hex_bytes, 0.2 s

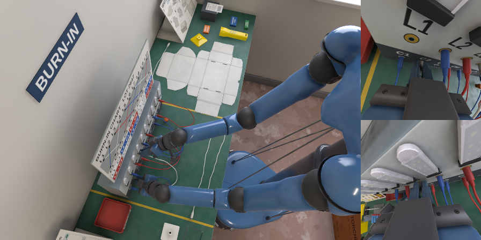R -155 1139 361, -76 64 -11, 24 44 87, 11. L -185 1224 251, -60 69 42, 28 -31 91, 11. Base. Camera 2066, 2 90 43, 100 -2 0

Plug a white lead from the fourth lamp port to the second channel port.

7F58017F7800800800FED7F38047EF800800800FFF8048007FF
